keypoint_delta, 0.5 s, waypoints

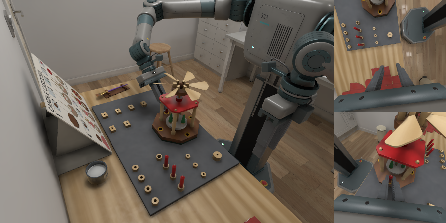R 27 548 732, 47 76 -44, -68 0 -73, 11. L 283 397 367, 0 100 -1, 85 1 53, 45. Base. Camera 622, 4 62 78, 100 -6 0

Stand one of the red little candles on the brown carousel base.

R501517500491501491507501508 L500500500 B500500500
